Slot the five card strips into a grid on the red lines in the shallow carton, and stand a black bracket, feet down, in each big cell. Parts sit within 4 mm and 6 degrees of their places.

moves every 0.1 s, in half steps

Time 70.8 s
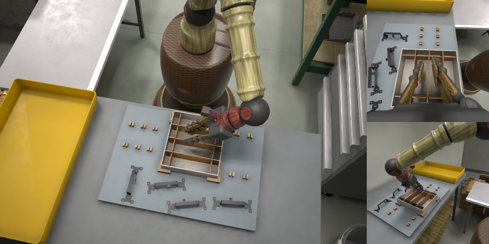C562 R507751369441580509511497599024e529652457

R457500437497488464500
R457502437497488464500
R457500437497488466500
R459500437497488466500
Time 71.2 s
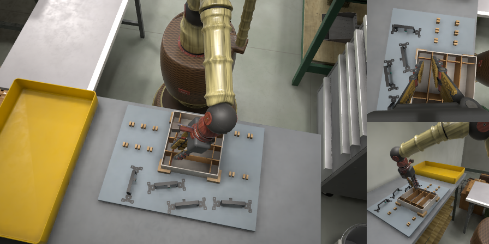C562 R498751355463593504502497600024e520654453

R459502439497490464500
R457500439497490464500
R457502439497490464500
R461504441497490466500
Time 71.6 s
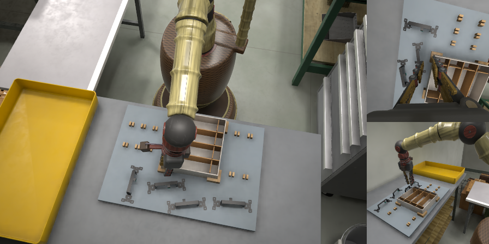C562 R490751343485599501494498600024e509661443

R473512460496492476500
R484518480498496488500
R496510496498498496500
hold
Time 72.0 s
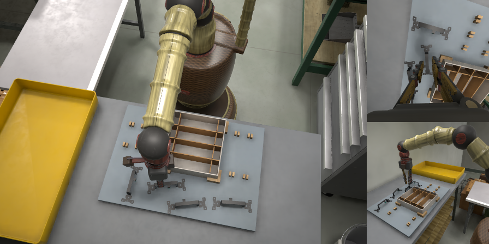C562 R485755335501600499489501599024e503667437

hold
hold
R500510500
R504520498498502500500
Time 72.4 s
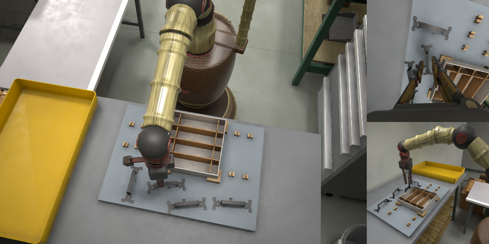C562 R485756335501600499489501599024e503667437

R504526500
R500524502
R498522504
R498518502500500500476
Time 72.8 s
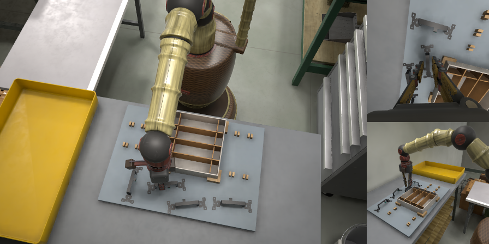C562 R486762334500600498490502599024e503668437

R500510502
hold
R500498504
hold
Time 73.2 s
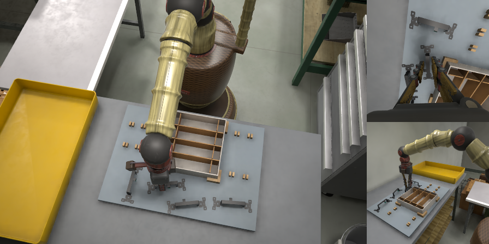C562 R486764334500600498490502600020e503668436

hold
hold
hold
hold
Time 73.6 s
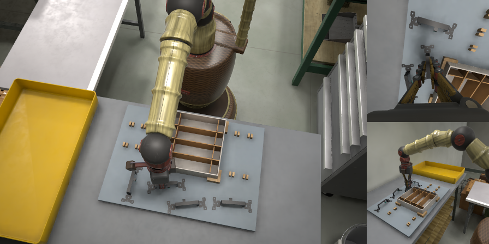C562 R486764334500600498490502600010e503668436

R498476502
R498454502
R500430504
R502424506500506500500
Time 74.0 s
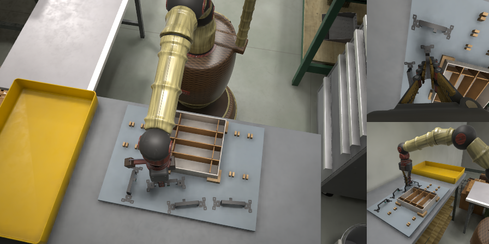C562 R486758334500600498490502600010e504666438

R508430516500524500500
R514450528500546500500
R521472538502564500500
R525488544502574500500
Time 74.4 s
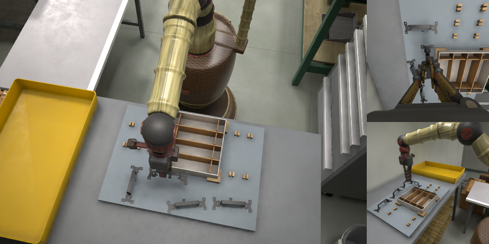C562 R488745338500600498514502599010e506661443

R525496546502576500500
R525496546502578500500
R525496546502578500500
R525498546502578500500
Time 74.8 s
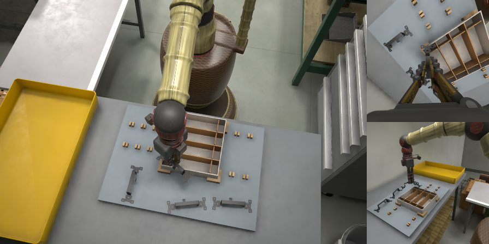C562 R495745349499600500571501570010e509655451

R525496546500578500500
R525496546500578500500
R525496546502578500500
R525496546502578500500
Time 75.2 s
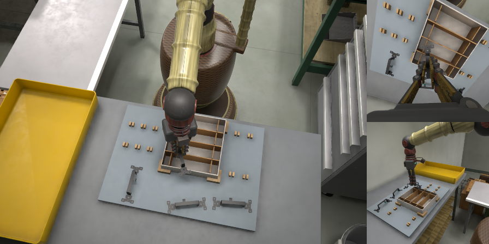C562 R501745358499600500598501519010e512650459

R525498546500578500500
R525498546500578498500
R525496546500580498500
R525496544500580500500
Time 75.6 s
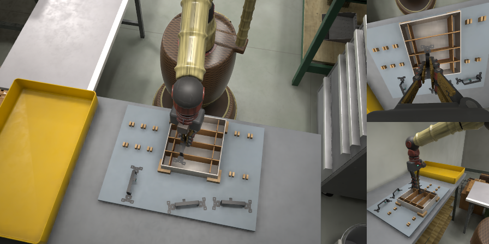C562 R506745368500600501592500461010e514646468

R525496546502578500500
R525498546502578498500
R525498546500578498500
R525496546500578500500
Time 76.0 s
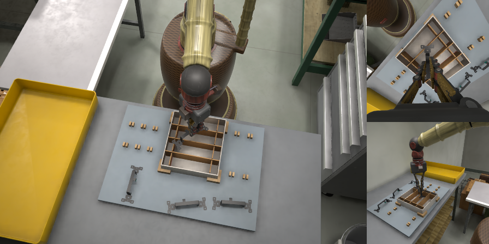C562 R512746377501600501555500417010e516643476

R525496546500578500500
R525498544500576500500
R521500540500570498500
R519502536502560498500
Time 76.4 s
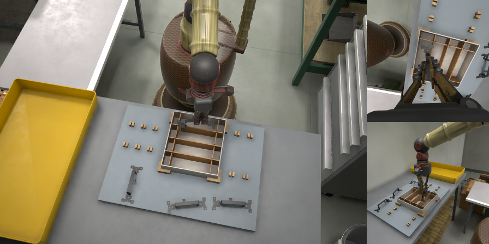C562 R518746386502600500503500400010e517640485

R512508524502542500500
R506514514500522500500
R502510506500510500500
hold
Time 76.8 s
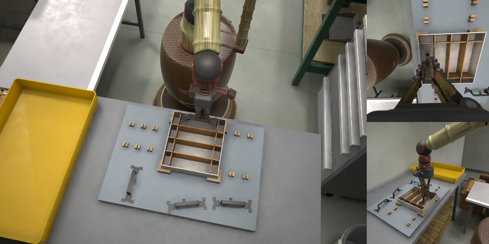C562 R520749390502600500482501402010e518640487

hold
hold
R500504506
R500512506500500502500
R500520506
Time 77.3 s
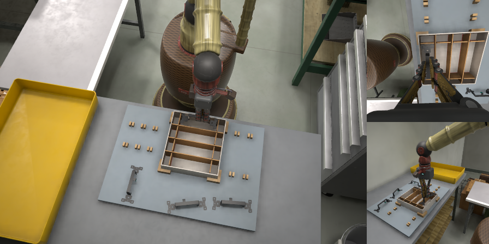C562 R520750390501600501481501402010e518640486

R500522502
R500524502
R498524502
R498524504
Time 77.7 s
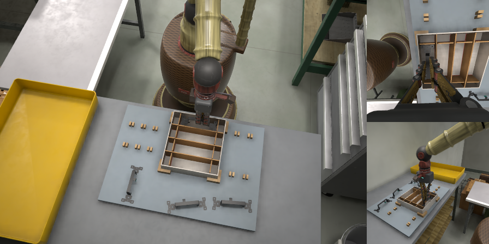C562 R520756390501600501481501402010e518641484

R498522504
R500520502
R500516502
R500514502
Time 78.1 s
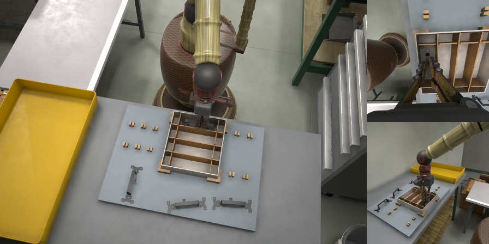C562 R520761390501600501481501402010e518642482

R498510502
R498504502
hold
hold
R500500504500502498510
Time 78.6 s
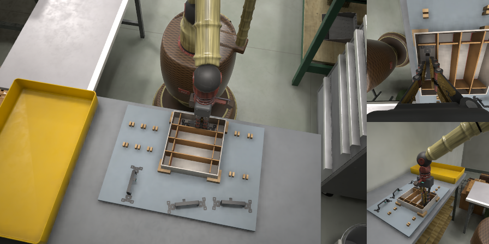C562 R520763390501600501481501402010e518643481

R500498504500502498504
hold
hold
hold
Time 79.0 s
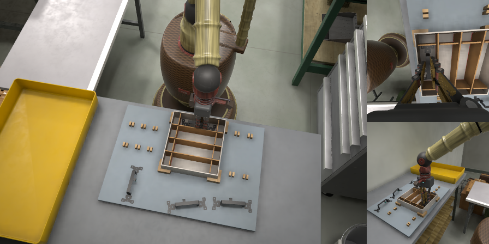C562 R520763390501600501480501402014e518643481

hold
R498496502
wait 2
R500478502
R500460502
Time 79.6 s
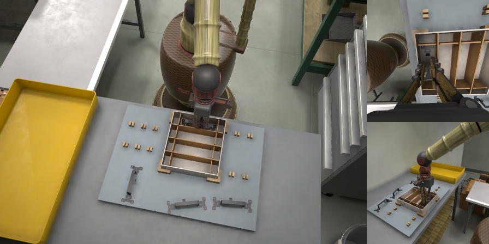C562 R520763390502600501480501402014e518642482

R498448500
R498448498500498500510
R494456478500496500500
R493466454500494500500
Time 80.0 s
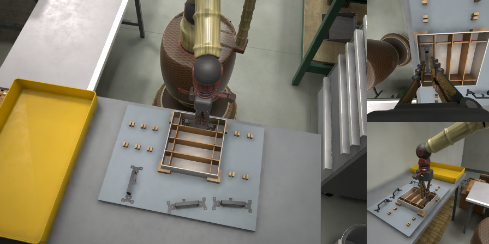C562 R520753389502600500481501402014e518641484

R487484428500492500500
R486496412500490500500
R484502404500488502500
R486500404500488502500
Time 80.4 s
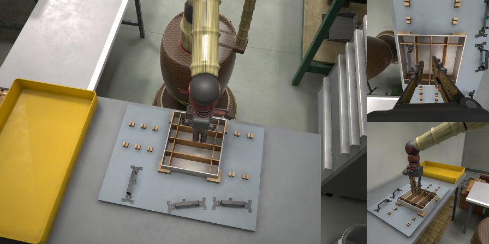C562 R517750370501600501489501401024e517646468

R486500404498488500500
R486500404496488500500
R484502404498488500500
R484502404498488500500
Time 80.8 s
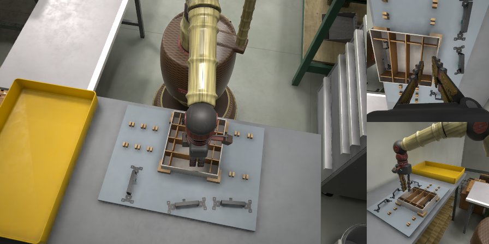C562 R514751348501600502498502400024e516657449

R484502402498488500500
R486500404498490500500
R486502410496490500500
R487504420496490500500
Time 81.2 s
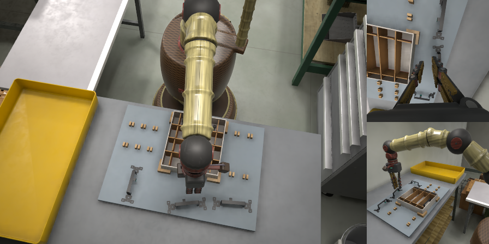C562 R511752329501600502505502400024e514672431

R491510448498492500500
R496516474
R498510494
hold
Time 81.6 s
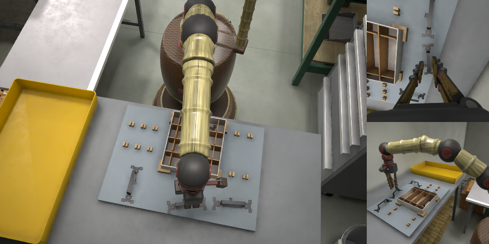C562 R509755319501600502510501401024e513681423

hold
hold
R502510502498500500500
R502520502
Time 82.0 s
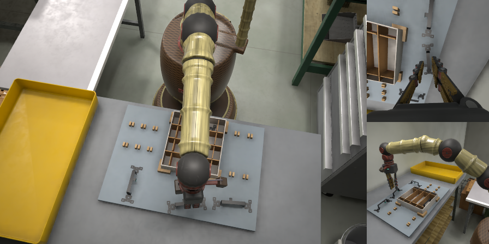C562 R509756319500600500510500401024e513680424

R502524504
R500524504
R500520504
R498516504498500500476
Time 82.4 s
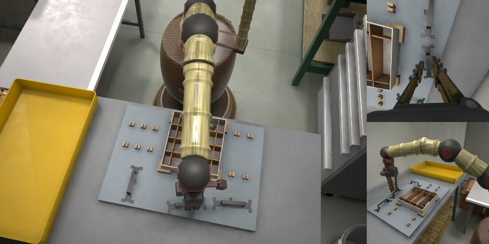C562 R510762319500600500510500401024e514681424

R498508504
R498502504
R500498502
hold
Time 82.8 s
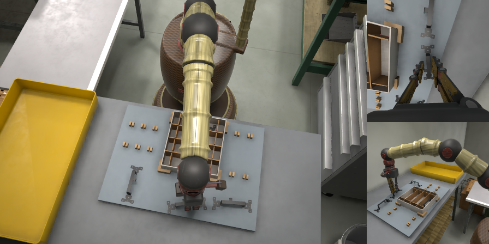C562 R510764319500600499510499401020e514681424

hold
hold
hold
hold
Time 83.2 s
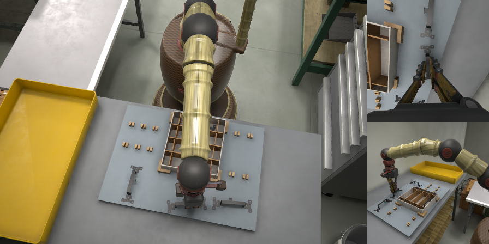C562 R510764319500600499510499401010e514681424

R498478504
R498458504
R498438504
R500432508
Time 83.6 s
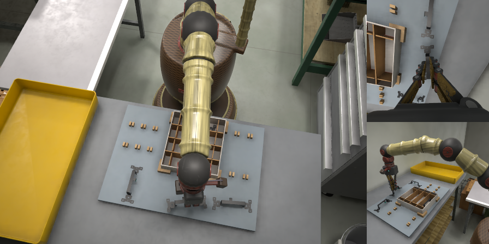C562 R510758319500600499510499401010e514679425

R502432522502502500500
R505442542502506500500
R509464570500510500500
R510484592500512500500
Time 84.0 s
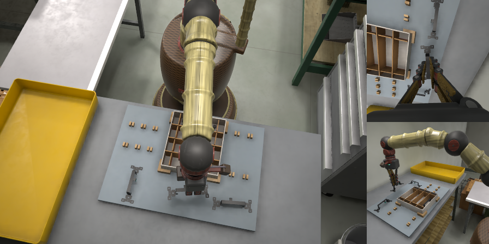C562 R511746327500600500506500400010e514670433

R512494602500514500500
R512498600502514500500
R512498598502514500500
R510498598502514498500
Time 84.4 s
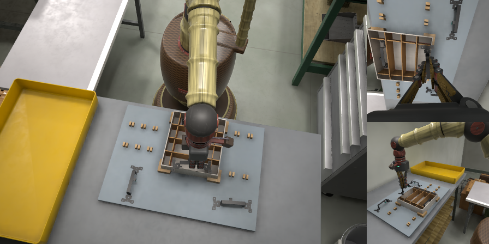C562 R514746348500600499496499400010e516655452

R510498600502514498500
R512498600502514500500
R512498594502514500500
R511500584502512500500
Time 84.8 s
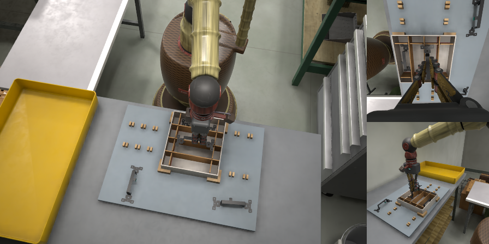C562 R516746367500600499486499401010e517646470

R505510556502508498500
R502516528502504500500
R500512510502502500500
hold
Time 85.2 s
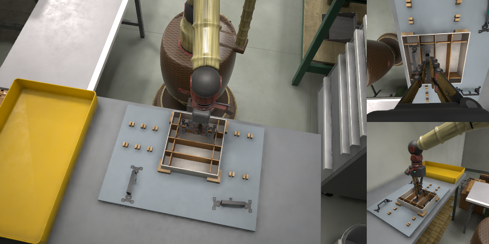C562 R518749377501600500481500402010e518644475

hold
hold
hold
hold
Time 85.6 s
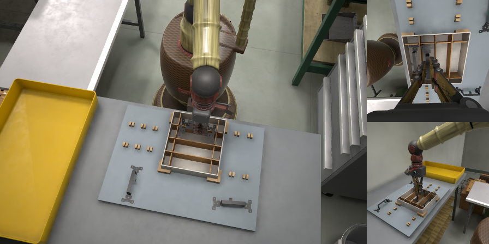C562 R518749377501600500481501402010e518644476

R498508502498500500500
R498518502496500500500
R498526502
R500526502
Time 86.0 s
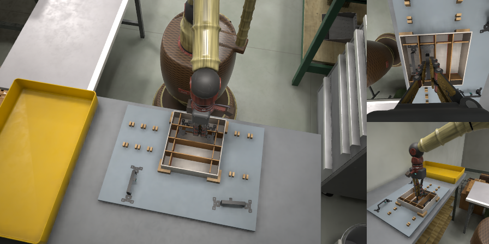C562 R518753377501600499481499402010e517644475

R500530502
R500528504
R498524504
R498520502
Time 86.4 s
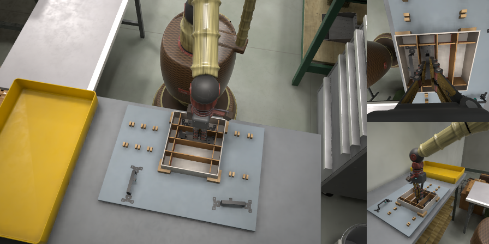C562 R518760377501600499481499402010e517646473

R498516502
R500514502
hold
R500500504
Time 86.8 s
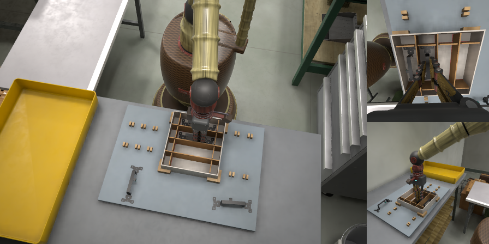C562 R518763377501600499481499402010e517646472

hold
hold
R498498502500500500510
R498498502500500500504
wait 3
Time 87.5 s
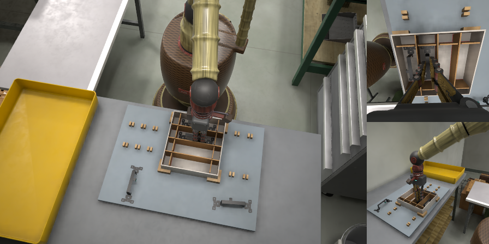C562 R518763377501600499481499402013e517646471

hold
hold
hold
R500478502
R500458502
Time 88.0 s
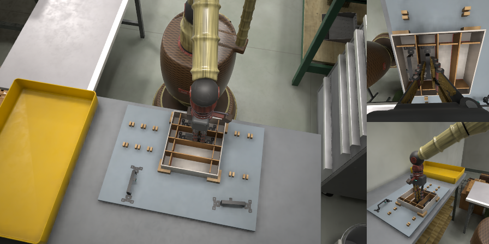C562 R518762377501600499481499402014e517646472

R500444502
R502444496500500500510
R512454474500498500500
R525472452
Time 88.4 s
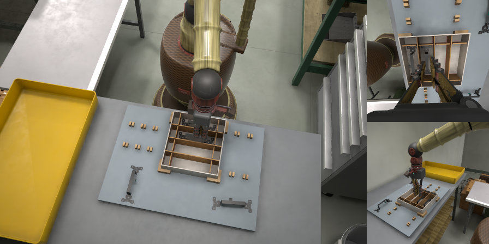C562 R519751375501600498481499402014e518645474

R537488429502496500500
R544496413500494500500
R546502409500494500500
R548502411498494500500
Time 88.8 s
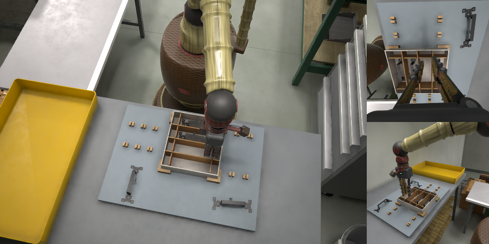C562 R528750357500600500485500401024e521652458

R548500411498494500500
R548500411
R546500409498496498500
R546502409498494498500
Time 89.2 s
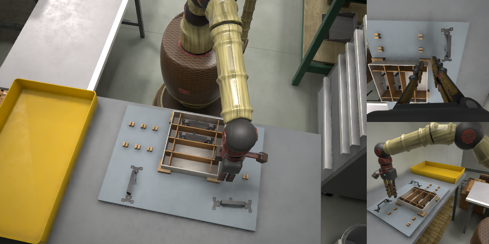C562 R538751336500600500488500401024e526664440

R546502413498494500500
R541506423498494500500
R527512448
R512516476
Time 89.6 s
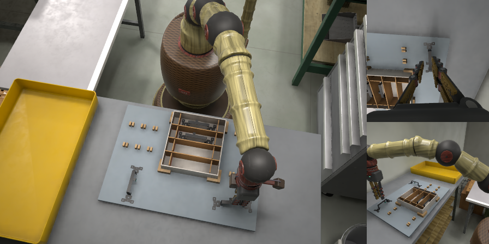C562 R547753320500600501492501400024e531681424

R502506494
hold
hold
hold
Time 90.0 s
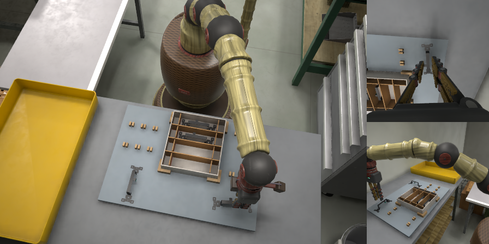C562 R547754319500600500492500400024e531682423

R500510504
R500522506
R500528506
R500526504
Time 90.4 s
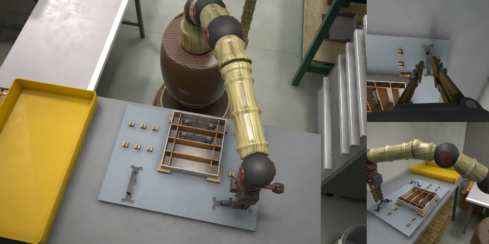C562 R548759319500600500492500400024e531682423

R498522504
R498516502500500500476
R498508502
hold
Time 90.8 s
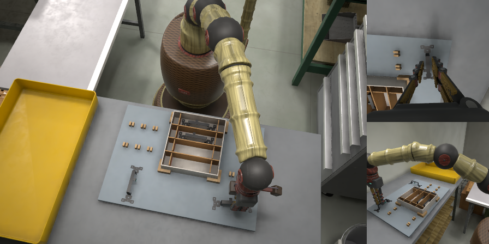C562 R548763319500600500492500400024e531684423

R500498504
hold
hold
hold
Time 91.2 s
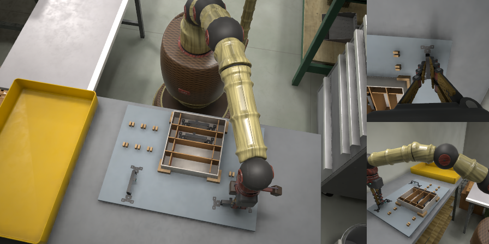C562 R548764319500600500492500400011e531683423

hold
hold
R498476504
R498454504
